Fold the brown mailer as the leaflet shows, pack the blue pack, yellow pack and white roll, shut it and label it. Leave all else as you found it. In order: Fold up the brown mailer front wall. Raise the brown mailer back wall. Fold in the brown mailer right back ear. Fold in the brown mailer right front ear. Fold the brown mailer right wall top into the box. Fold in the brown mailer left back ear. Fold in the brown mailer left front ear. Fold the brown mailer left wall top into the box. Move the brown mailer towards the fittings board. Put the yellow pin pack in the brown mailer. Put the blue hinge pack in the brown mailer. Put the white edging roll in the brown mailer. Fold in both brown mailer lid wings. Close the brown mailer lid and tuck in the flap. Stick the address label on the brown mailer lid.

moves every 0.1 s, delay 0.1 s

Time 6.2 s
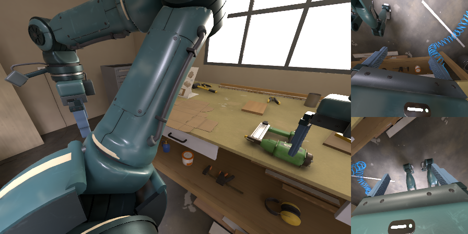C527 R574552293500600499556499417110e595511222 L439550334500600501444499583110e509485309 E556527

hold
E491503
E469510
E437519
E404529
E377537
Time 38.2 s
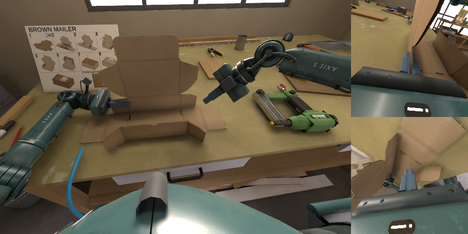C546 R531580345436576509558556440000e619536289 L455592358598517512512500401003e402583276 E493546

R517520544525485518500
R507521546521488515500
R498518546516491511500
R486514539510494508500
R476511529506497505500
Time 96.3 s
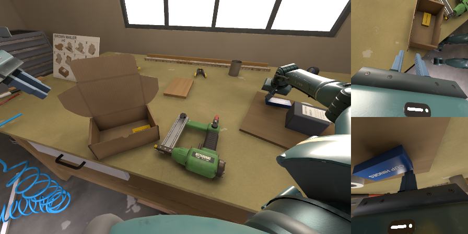C540 R634602410531582549416500554000e609547309 L402555343551583522540500408030e394537264 E474540

R474501479
R479502483
R487498489
R493481495
R499464499499501501522
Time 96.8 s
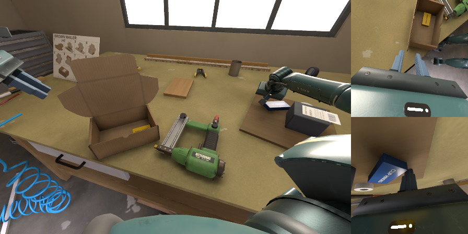C540 R622602401531582549416500554000e616544300 L402555343551583522540500408030e394537264 E474540

R507468498498508502500
R514483496497517504540
R524493494494530508535
R531496491492539510540
R529497492493538510540
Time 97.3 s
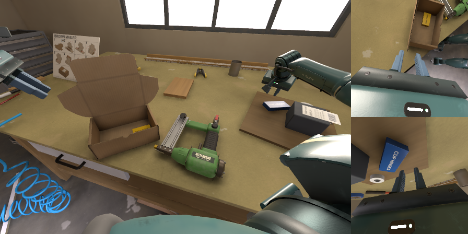C540 R628589399536586536432498573029e614543304 L402555343551583522540500408030e394537264 E474540

R525498493494533508539
R516499494496523505500
R506500497498511502500
hold
R501500500
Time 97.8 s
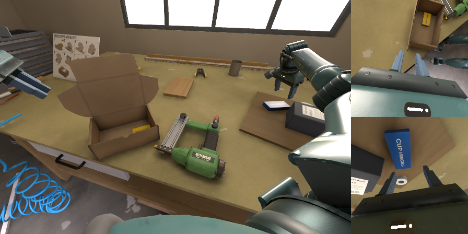C540 R638588395536593509476500597074e601543317 L402555343551583522540500408030e394537264 E474540

hold
hold
R493508494499505506500
R487517489498510511500
R487523488498511512500
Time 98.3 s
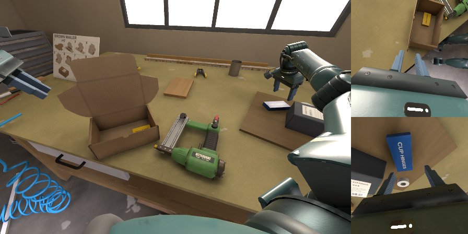C540 R636591393531595506482500598077e601543317 L402555343551583522540500408030e394537264 E474540

R488526490498509510493
R493525494499505506500
R498521498
R500512500
R499504500500500500482
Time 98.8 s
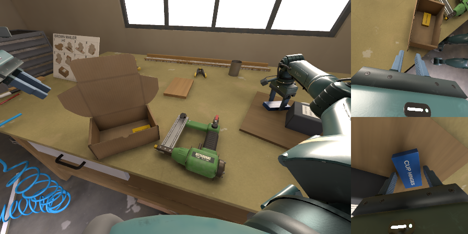C540 R632603390521598501492500600070e602547316 L402555343551583522540500408030e394537264 E474540

R499501500
hold
R501501500
R501499500
R501490500500500500496
R500480500
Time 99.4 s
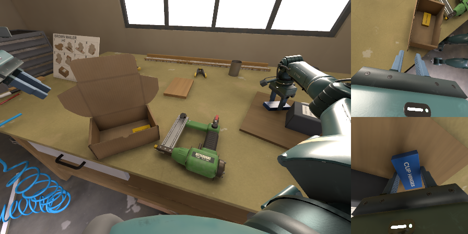C540 R632603390521598501492500600055e602548316 L402555343551583522540500408030e394537264 E474540

R500473500
R500474499
R500484500
R500494500
hold
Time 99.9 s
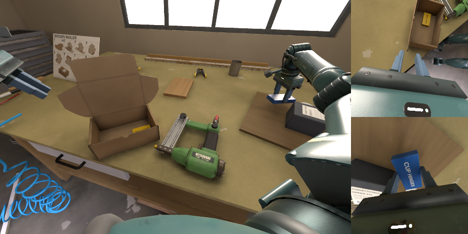C540 R632592390520598502492500600054e602544316 L402555343551583522540500408030e394537264 E474540

hold
R500483500
R500467500
R498464499500499500500
R496472498500496500500
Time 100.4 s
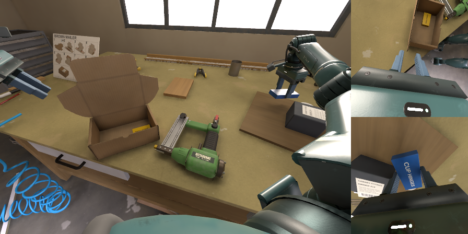C540 R632583390520598502492500600054e601541317 L402555343551583522540500408030e394537264 E474540

R485483496500488499500e514496486
R474491491500480499500
R463496486500471500500
R454496484500462500500
R446496482500456500500
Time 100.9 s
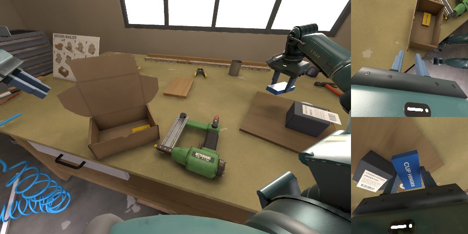C540 R622576387520598508464500593054e610540309 L402555343551583522540500408030e394536264 E474540

R440497481500453500500
R437498479500451500500
R434498478499451500500
R433498479499452500500
R433499481500454500500
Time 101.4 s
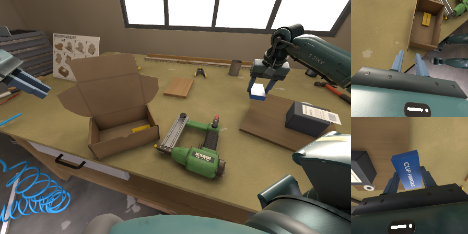C540 R587575376506598520403501525054e617541300 L402555343551583522540500408030e394536264 E474540

R434499483500454501500
R434498486500453501500
R434498489500452500500e483498522 Le500500499
R436498490501451500500
R437498491501452500500
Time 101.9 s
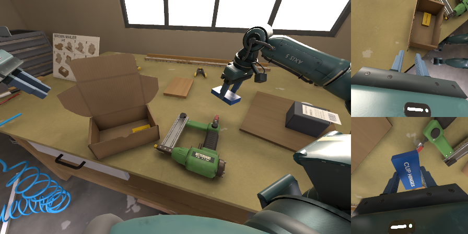C540 R552574368489598517419500442054e612541307 L402555343551583522540500408030e394536264 E474540

R436499490500454500500
R435499488500458500500
R436499485500465500500
R437499483501472500500e459496525
R437499481500477501500
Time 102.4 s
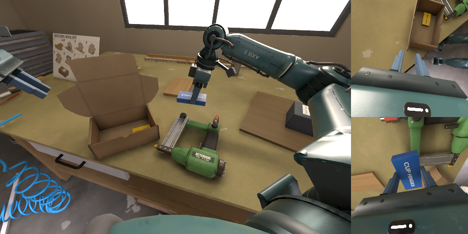C540 R517574361480598503482500402054e593541323 L402555343551583522540500408030e394536264 E474540

R436499479500479501500
R436501479500480500500
R437502479501482500500
R439501479500484501500
R441501480500486501500
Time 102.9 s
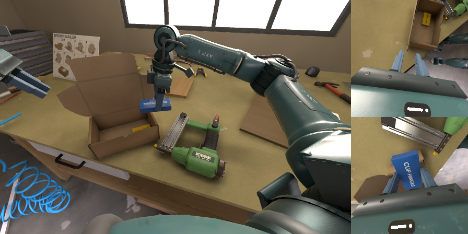C540 R482574350480598496519500402054e567539333 L402554343551583522540500408030e394536264 E474540

R442502482500489500500
R444505483501491500500
R447509485501492501500
R456513488500494501500
R473519493
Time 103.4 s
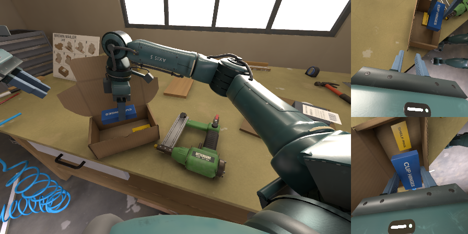C540 R452578341481598492538500408054e538539334 L402554343551583522540500408030e394536264 E474540

R488525497500499500500
R496532499
R498535500
R498533500
R498528500501500499500
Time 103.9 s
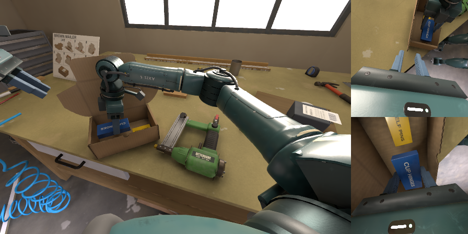C540 R447593339481598491540500408054e531545332 L402554343551583522540500408030e394536264 E474540

R499523500502500496500
R500519500503501493500
R500514500505501490500
R500510500505500490500
R500505500
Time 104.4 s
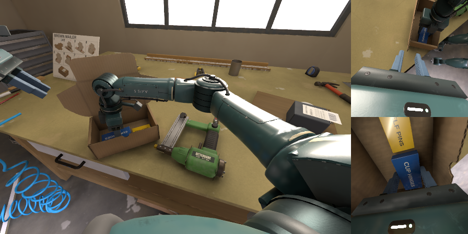C540 R446604339493600497539500408055e526549330 L402554343551583522540500408030e394536264 E474540

R500503500501500498515
hold
hold
hold
hold
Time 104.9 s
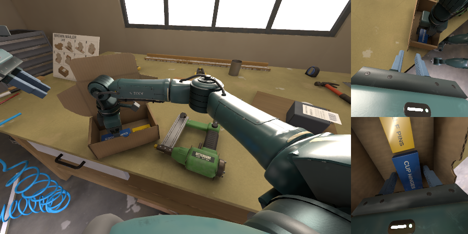C540 R446605339496600499540500408070e523549329 L402554343551583522540500408030e394536264 E474540

R500500500
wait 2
R501489500
R501475500
R501460500
R501452500
R504452501
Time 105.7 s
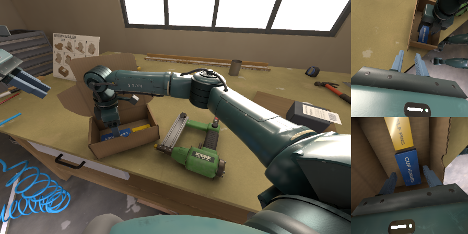C540 R446596339496600499540500408070e523544330 L402554343551583522540500408030e394536264 E474540

R510458502499501500500
R532467508499505502500
R554474514498509504500
R564483517498513506500
R562490518498516506500
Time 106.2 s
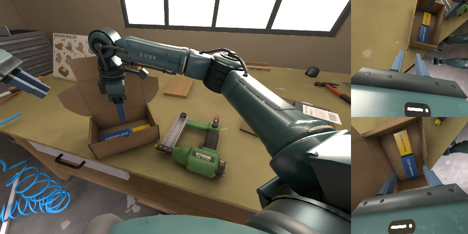C540 R460575343493600498533500406070e537535333 L402554343551583522540500408030e394536264 E474540

R560495518498520507500
R560496520499524507500
R561496521499526508500
R560496522500527508500e564503481
R560498522500528507500
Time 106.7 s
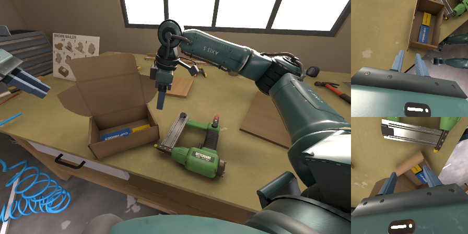C540 R492571353479598502494501400070e573538332 L402554343551583522540500408030e394536264 E474540

R560498521501527507500
R561499519502525506500
R562500517503524504500
R562502513504524503500
R563502509505524504500
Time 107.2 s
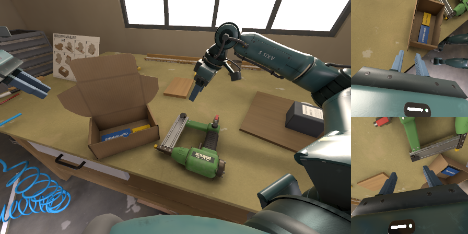C540 R525570364472594518447500415070e602541316 L402555343551583522540500408030e394536264 E474540

R565503505505524504500
R566504503506525504500
R567505501506525503500
R567505500506525503500
R567504502505524503500e518499454
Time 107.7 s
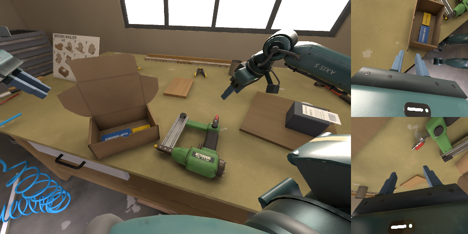C540 R561572366479589539415503448070e622540290 L402555343551583522540500408030e394536264 E474540

R567504504504524504500e512501461
R566504507503523504500e508501469
R565503509503522503500e505500477
R567503513502523502500
R570502516500524501505
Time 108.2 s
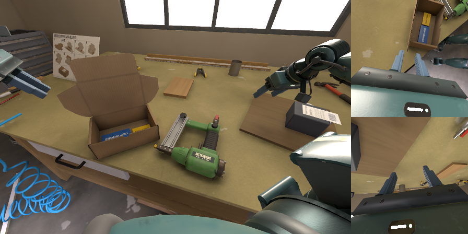C540 R597574369494585553401499489070e628539271 L402555343551583522540500408030e394536264 E474540

R572502519500526501500
R572501520500527500500
R571501520499526499500e495503524
R569501520499524499505
R564502519499521499500
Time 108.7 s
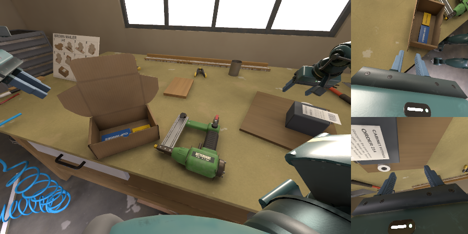C540 R636575378517585550407498536075e627539276 L402555343551583522540500408030e394536264 E474540

R558504516500516498500
R549515513500510499500
R541525510500504499500
R526525507500501499500
R513520504
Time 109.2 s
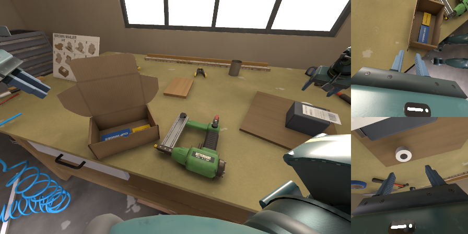C540 R663579385530585543419499558080e622540291 L402555343551583522540500408030e394536264 E474540

R503511502
hold
hold
hold
hold
hold
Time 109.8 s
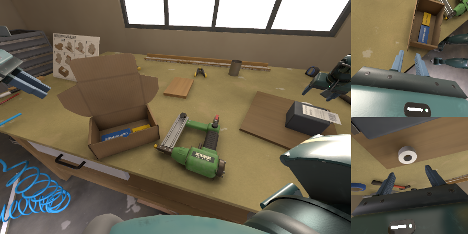C540 R669586386531585543419500558080e620541293 L402555343551583522540500408030e394536264 E474540

R499500501
hold
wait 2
R503509504
R506518507
R506526507
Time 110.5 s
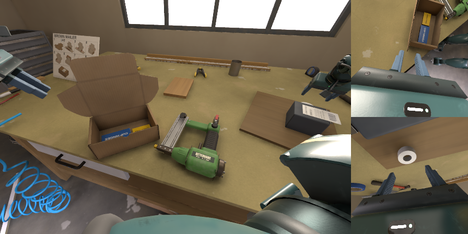C540 R669588387531585543419500558080e620542295 L402555343551583522540500408030e394536264 E474540

R505529505500500500494
R503526503
R501520501
R500511499
R499504500500500500480
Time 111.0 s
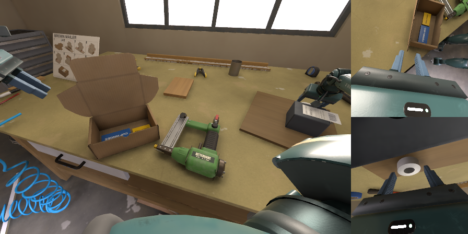C540 R671601389530585543418500558074e616545301 L402555343551583522540500408030e394536264 E474540

hold
R500501501
hold
R500499500
R500490500500500500495
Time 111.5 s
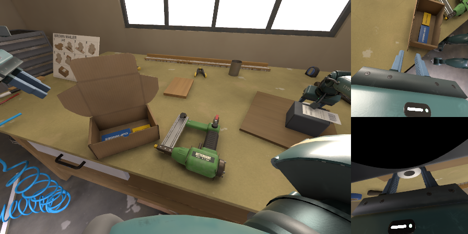C540 R671602389530585543419500558057e616545301 L402555343551583522540500408030e394536264 E474540

R501479500
R500473500
R500475499
R501485499
R501495500
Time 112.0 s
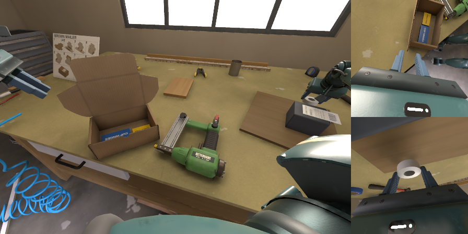C540 R671592389530585543419500558057e617543300 L402555343551583522540500408030e394536264 E474540

hold
hold
R495485499
R488471498
R482467496
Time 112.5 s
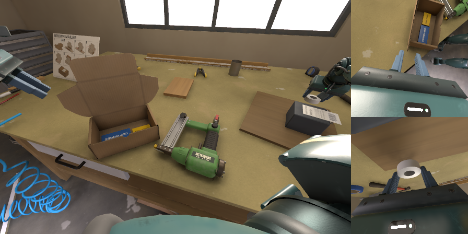C540 R670589389530585543419500558057e617542299 L402555343551583522540500408030e394536263 E474540

R476473494500498500500
R466483492500491500500
R454491490500483500500
R442495487500474500500e514499466
R432497484500467500500e512502467
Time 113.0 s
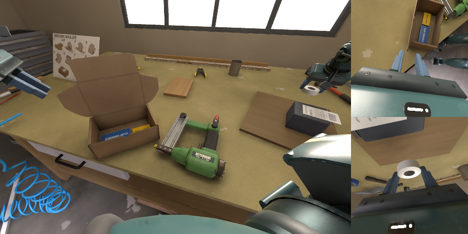C540 R654576385525585547412500547057e623539287 L402555343551583522540500408030e394536264 E474540

R425497482500462500500e509502472
R420498481500459501500e506502479
R419499481500459501500e503503488
R421499482500461500500e501503496
R425498483500466500500e499502504
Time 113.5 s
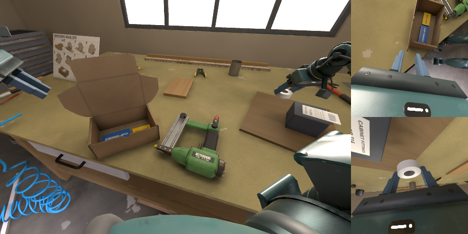C540 R615575376491585552402500482057e628541273 L402555343551583522540500408030e394536264 E474540

R429498486500470501500
R431499489500472501500
R431500491500472500500
R431499493500471500500
R432498495500471500500
